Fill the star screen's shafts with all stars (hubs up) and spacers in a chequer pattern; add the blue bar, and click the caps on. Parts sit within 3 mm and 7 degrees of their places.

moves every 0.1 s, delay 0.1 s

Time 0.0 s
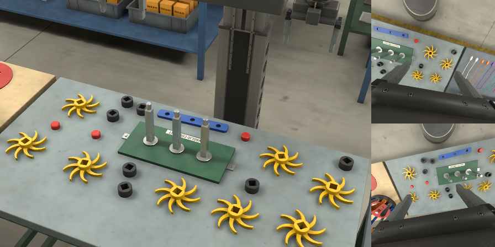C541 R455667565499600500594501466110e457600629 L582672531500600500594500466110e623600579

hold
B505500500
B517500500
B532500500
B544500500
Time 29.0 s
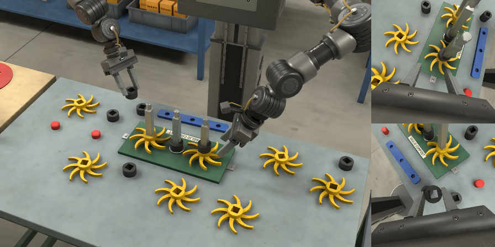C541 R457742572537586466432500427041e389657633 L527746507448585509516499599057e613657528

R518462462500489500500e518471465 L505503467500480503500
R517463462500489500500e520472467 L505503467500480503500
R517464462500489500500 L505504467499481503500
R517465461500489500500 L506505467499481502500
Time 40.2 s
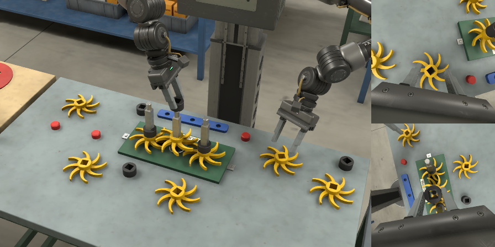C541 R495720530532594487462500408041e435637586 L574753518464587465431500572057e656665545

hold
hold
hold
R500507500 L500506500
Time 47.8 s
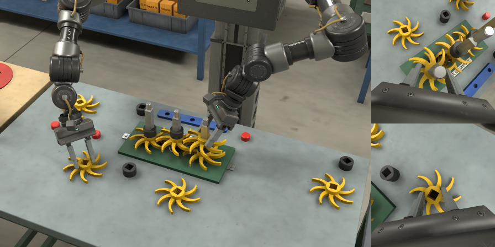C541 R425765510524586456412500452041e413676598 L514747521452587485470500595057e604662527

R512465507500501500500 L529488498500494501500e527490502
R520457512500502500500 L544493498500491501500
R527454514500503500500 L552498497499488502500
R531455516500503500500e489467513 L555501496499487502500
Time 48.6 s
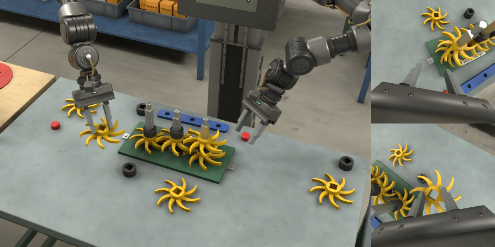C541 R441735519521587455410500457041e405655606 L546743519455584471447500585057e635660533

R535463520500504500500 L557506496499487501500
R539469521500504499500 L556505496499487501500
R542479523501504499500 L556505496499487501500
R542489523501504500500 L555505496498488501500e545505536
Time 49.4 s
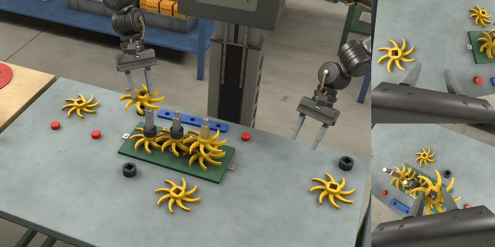C541 R471719536517586453406500467041e411642603 L594748515465581453420500560057e676666565

L555505496498487501500
L553506496498488500500
R500500500 L547506497498490500500
L536507497499492500500
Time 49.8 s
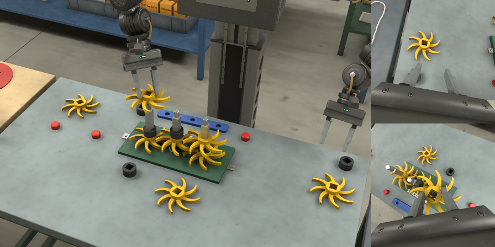C541 R473719537516587453405500467041e412642602 L613750514472580447412500547057e684667577

L524507498499494501500
L512505499
hold
hold
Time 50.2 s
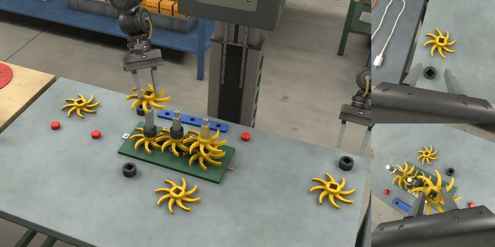C541 R473719537516587453406500467041e412642602 L624752514475579444408500539057e688667584

hold
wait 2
L499500500
hold
hold
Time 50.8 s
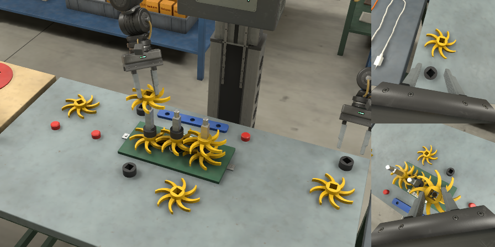C541 R473719537516587453406500467041e412642602 L624752514476579444408500539057e688667584

hold
R500507500 L500506500
R500515500 L500513500
R499523501 L500522500
R499527500e499517496 L499527499
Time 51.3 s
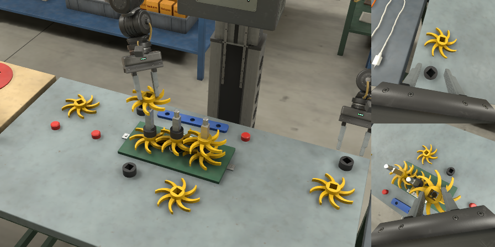C541 R473722537516587453406500467041e412644601 L624755514476579444408500539057e687668583

R499534500e500521495 L500524500
R500538500 L500516500
R499540501 L500508501
R499537500 L499502500
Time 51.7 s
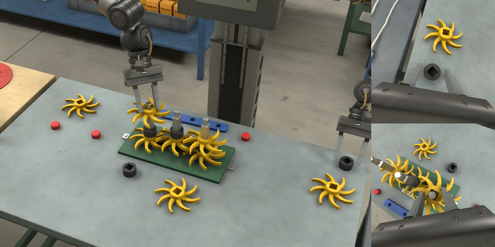C541 R473737537516587453405500467041e411656599 L624764513476579444408500539057e685670578

R499528500
R499518500
R499508500
hold
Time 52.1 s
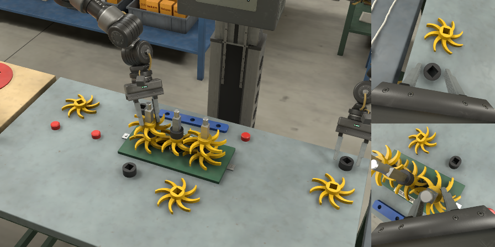C541 R473747537517586452405500467041e411662599 L624764513476579443408500539057e685670578

hold
hold
hold
R499502500501500500516 L500500500500500499460
L500500500500500499460
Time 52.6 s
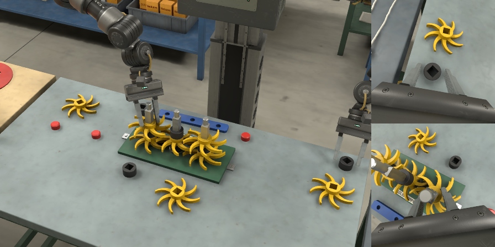C541 R473747537517586452406500467041e411662599 L624764514476579443408500539057e685670578

L499500499500500500460
L499500499500500500460
L500500500500500500490
L501500501500500500490
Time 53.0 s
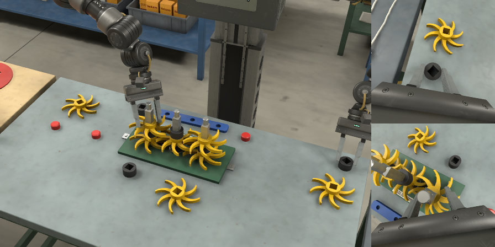C541 R473747537517586453405500467057e411662599 L623764513476579443408500539040e684670578

R501500501 L500498500500500500490
R500495504500498500500 L497492500
R499490510500496500500 L492484500500501500500
R495489524500492500500 L479475502500505500500
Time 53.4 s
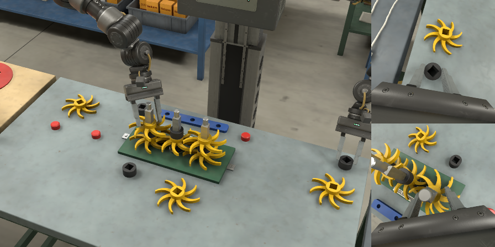C541 R473746539518587453406500465057e410661600 L622762513476579444408500540040e685669579

R492494540500488500500 L464469504500509500500
R489501549500485500500e471501535 L453469504500511500500
R488506552500483500500e471505541 L447472504500513500500
R489510552500483500500e472508542 L445476504500514500500
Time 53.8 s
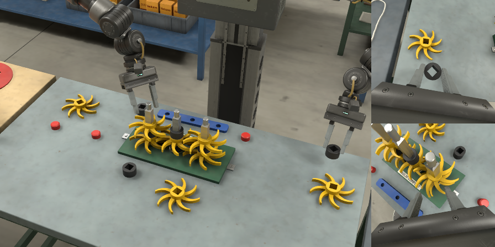C541 R469745556526587457415500448057e399661613 L606750515468579447415500552040e682667573

R490513551500483500500 L445478504500514500500
R491513546500485500500 L445478504500513500500
R492514538500488499500 L445478504500513500500
R494512525501492499500 L445477504500514500500
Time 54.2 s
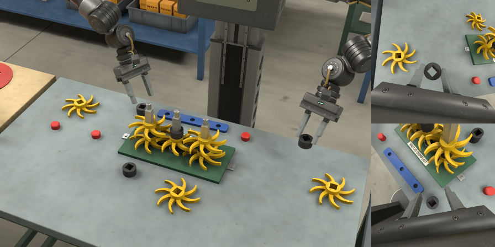C541 R465749573533586462426499433057e392665626 L587742516460579453424501566040e674666562

R497510515501495500500 L445477504501514500500e462483464
R499506506 L445477504501514500500
R500503502500499500500 L446478503500513500500
L446478504500513500500
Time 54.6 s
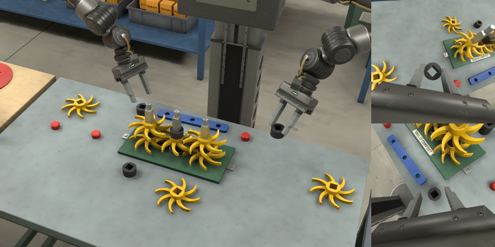C541 R464753579536587465430500428057e389668633 L562732517451579463440500580040e656659544

L445477505500513501500
L445477505500514501500e455483478
L446478505500514500500e455481481
L446479504500514500500e455482484
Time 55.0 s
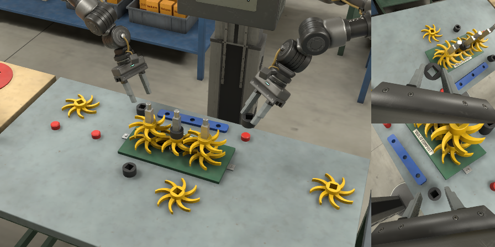C541 R464753579536586465430500428057e389668633 L542724519446579472454500589040e643654537

L445481504500513500500
L448487504500512501500
L454495504500511501500
L467502503500509501500
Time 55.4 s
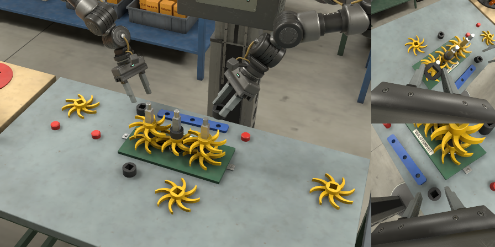C541 R464753579536586465430500428057e389668633 L519718520441579483472500596040e620649530

L480504501500505500500
L491503501500502500500
hold
hold
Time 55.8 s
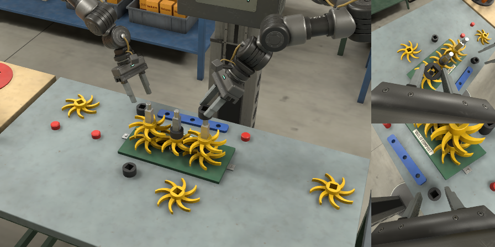C541 R464753578536586465430500428057e389668633 L513719521440579486477500597040e615650529

hold
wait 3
L501500500
L502500500
hold
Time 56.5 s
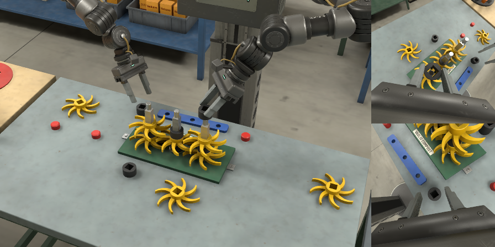C541 R464753579536586465430500428057e389668633 L514719521440579486477500597040e615650529

hold
hold
R500506500 L500506500
R500513500 L500512500
R501522500 L500519501
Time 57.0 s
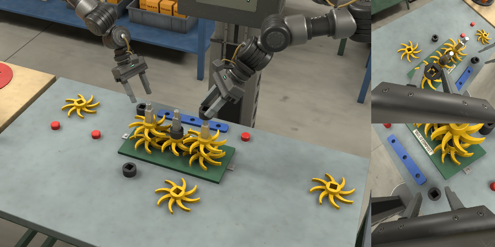C541 R464754579536586465430500428057e390670633 L514721521440579486477500597040e616651529

R501526500e504516496 L500522500
R500524501 L500526500
R500516501 L500528500
R500508501 L500528500499500500500e498518499
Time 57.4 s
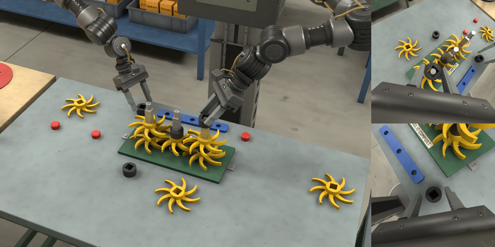C541 R464764579536587465430500428057e391676632 L514730521440579486477500597040e615658528

L501526500e497515498
L501520500
L500513500
L500507500
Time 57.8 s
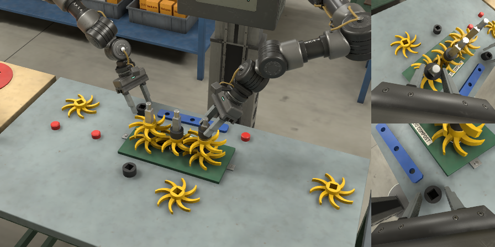C541 R464765579536586465430500428057e391676632 L514739521440579486477500597040e614664528

hold
hold
hold
R500500499500500500460 L500502500500500500517
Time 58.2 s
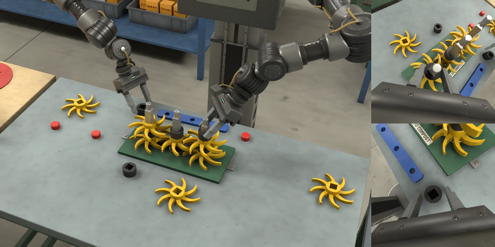C541 R464765579536586465430500428057e391676632 L514740521440579486477501597040e614664528

R500500500500500500460
R500500500500500500460
R500500500500500500460
R500500500500500500490
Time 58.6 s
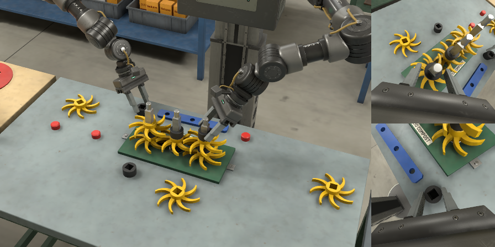C541 R464765579536586465430500428041e391676632 L514741520440579485477501597057e614664528

R500500500500500500490
R501496500500500500490 L500495500
R501489498 L500488500
R501477493 L500475499
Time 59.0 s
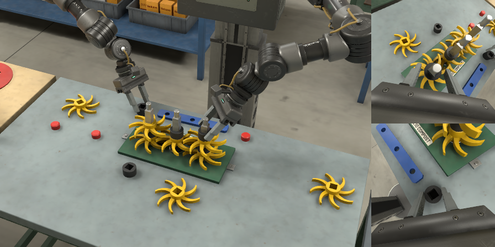C541 R464764579536586465430500428041e391676632 L514739521440579486477501597057e614664528

R503464486 L499461498
R505456479 L495458490
R507453473500501500500e508462477 L488468477501499500500
R507454469e512462475 L482489466501498500500
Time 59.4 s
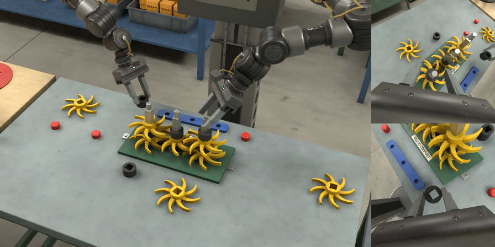C541 R465750572536586465430500428041e391668629 L513725518440579485477501597057e615655528

R507455466e513465477 L478512460500498500500
R507455466 L479529459500498500500
R507455466500501500500 L479535460500498500500
R507458466 L480537462499497500500
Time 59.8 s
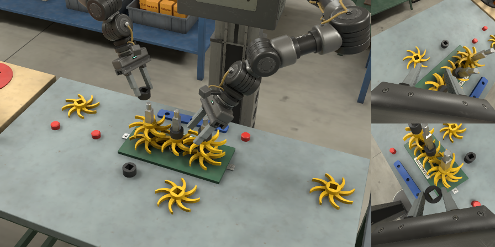C541 R469729558536586465429500429041e397650618 L503732500441579485474499597057e602660527

R508461465 L480538463
R508471465500501500500 L481538464499498500500
R507487466 L483535468500498500500
R506499471 L487528476
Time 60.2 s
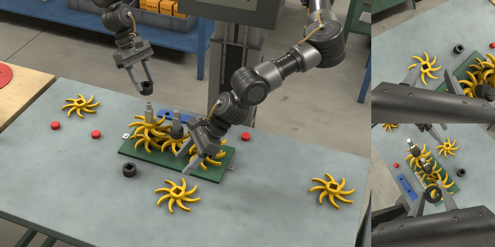C541 R472718545535587464429500430041e402644612 L497745488441579483472500596057e591668527

R504505479 L493521486499499500500
R502504488 L497513494499499500500
R501502496
R501500500 L500500500
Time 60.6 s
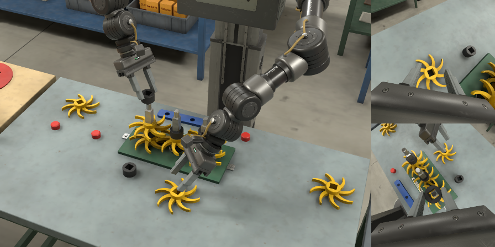C541 R473719538535587464428500430041e407645606 L494753482442579482471500596057e582675529

hold
hold
hold
R500506500e501500499 L500506500
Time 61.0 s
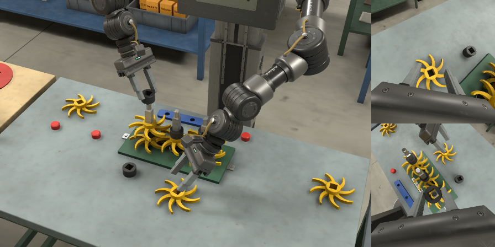C541 R473719538535587464429500430041e407645606 L494753482442579482470500596057e582675529

R500512501 L500513500
R500519500 L500523501
R500523500 L500528500
R500526500 L499525501
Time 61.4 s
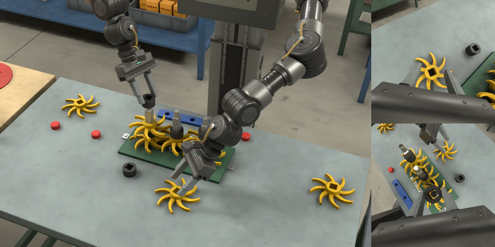C541 R473725538535587464429500430041e407646605 L494759482442579482470500596057e581678530

R499528500 L500516500
R500528501 L500507500
R500527500
R500521500
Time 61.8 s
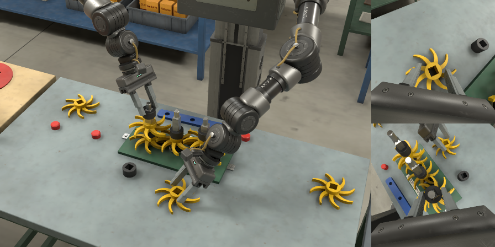C541 R473736538535587464429500430041e407654604 L494765482441579482470500596057e579683531

R500514500
R499506500
hold
hold
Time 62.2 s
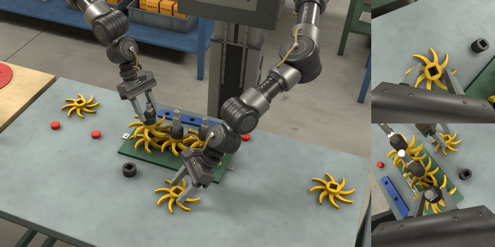C541 R473740538535586464429500430041e407658603 L494765482441579482470500596057e579683531

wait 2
R500501500500500501517 L500500500500500500460
L500500500500500500460
R500501500501500500500 L500500500500500500460
L500500500500500500460
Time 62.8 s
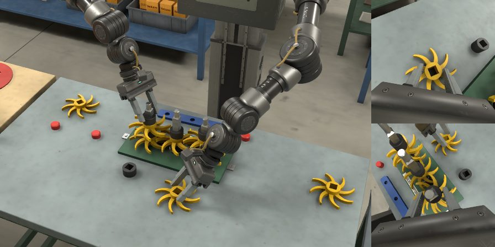C541 R473741538535586464429499430055e407658603 L494765482441579482470500596042e579683531

R500499500 L500498500500500500490
R498493502 L500491501500500500490
R493488506500500501500 L500481502500499500490
R480490515502501502500 L500465507
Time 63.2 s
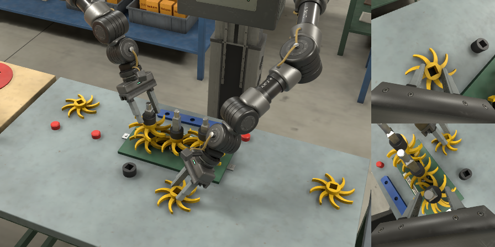C541 R473740538535587464429500430058e407658603 L494764482442579482470500596040e579682531

R468497525504502504500e484488522 L500452513500498500500
R459503532505502505500e481490527 L500445520500497500500e522460492
R456508535505502505500e480495530 L500446525500496500500e520461493
R455511535505502504500e481499531 L500449530500495500500e516463498
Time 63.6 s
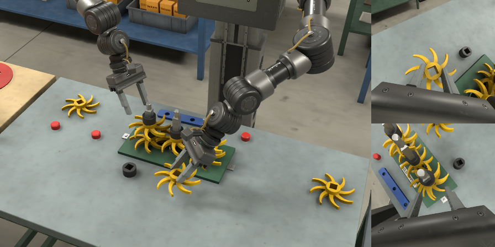C541 R459739548529590468427499432058e399653615 L494744488442579479467500594040e588667527

R454512534506503504500 L499451534501495500500
R455511534506503505500 L499454537501494500500
R454512535506502505500 L500457540500494500500
R455512534506502505500 L500467546500493500500
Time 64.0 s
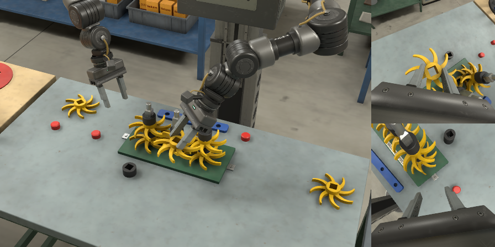C541 R441743561523594474425500434058e392654628 L493725502444579475459500591040e592654527

R454512534506502505500 L500479551500492500500
R454512535506502505500 L499492552501491500500
R455513534505502505500e491501530 L499500547501492500500e479489505
R459513531505502504500 L499505535501494500500
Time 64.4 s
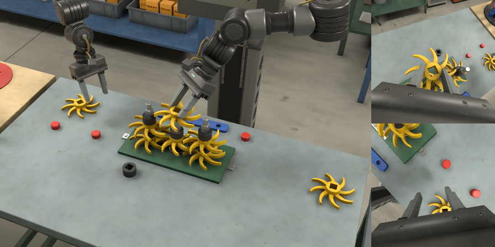C541 R425747573517597480423500436058e388655637 L493717519446578469451500587040e590649528

R465512526505502504500 L500506522500497499500
R476510519504502503500 L500504510
R486509511
hold
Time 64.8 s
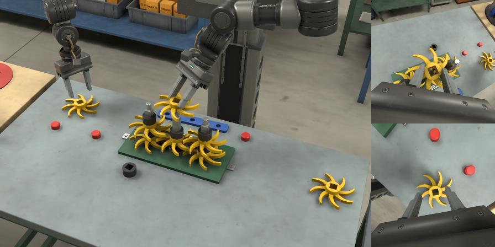C541 R410752584511598485421500438058e386656646 L493719529448579467446500584040e583647529

hold
R500500500
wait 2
R501506500 L500506500500499500500
R501513500 L501512500
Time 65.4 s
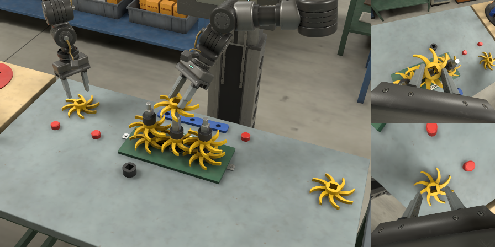C541 R409754585511598486421500439058e385657647 L493719529448579467446500584040e583648529

R500522501e500516497 L500519501
R499527501e500518496 L500522500
R500524501e501515496 L500526500
R500515500e500509496 L500527500
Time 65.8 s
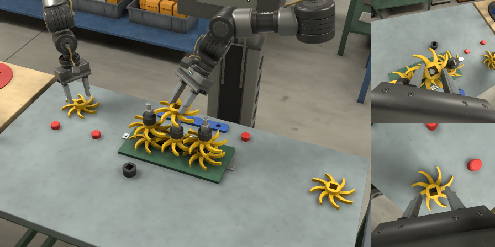C541 R409763585511598486421500439058e386663645 L493727529449579466445500584040e582654529

R501507500 L501528500
L501527500
L501521500
L500514500
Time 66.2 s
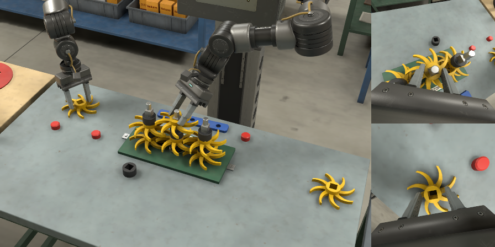C541 R409766585511598486421500439058e386664645 L493738529449579466445500584040e582663528

L500506500
hold
hold
hold
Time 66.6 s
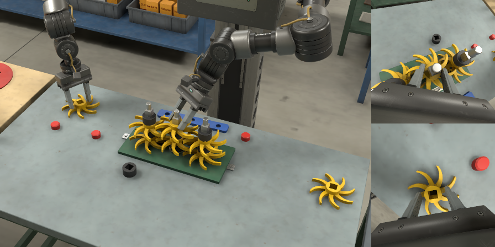C541 R409766585511598486421500439058e386664645 L493740529448579466445500584040e583664528

hold
R500500500500500500460 L500502500500500500517
R500500500500500500460
R500500500500500500460
R500500500500500500460
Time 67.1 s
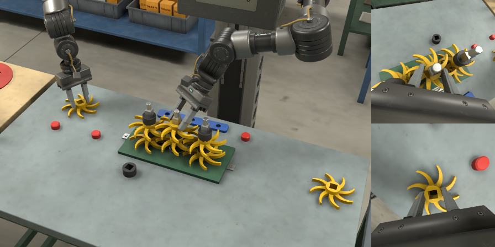C541 R409766585511598486421500439041e386664645 L493741529448579466445500584057e583664528

R500500500500500500490
R500500500500500500490
R500499500500500500490 L500499501
R502492499 L500493501
R505483496500499500500 L501483500
R514471489500496500500 L505468498
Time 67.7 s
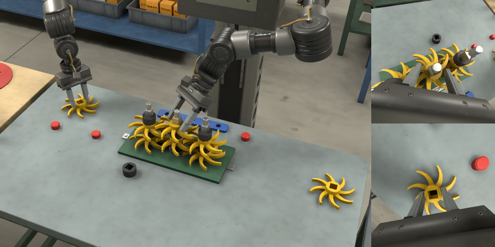C541 R409765585511598486421500439041e386664645 L493740529448579466445500584057e583664528

R524462482500494500500 L512459495501500499500e512464500
R533459476501492500500 L526461491502500498500
R537462473501491500500 L539472485502499497500
R539464471500490500500 L549486481502499497500
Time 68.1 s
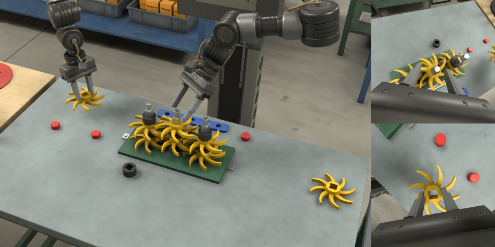C541 R419750578512598487427500432041e389655636 L499725527450580467445500584057e592650528

R539465471500490500500e517476464 L553496480502499497500
R538465471500491500500 L554504480502499496500
R538464471500491500500 L553508480502499496500
R539465471500490500500 L552512481503499496500
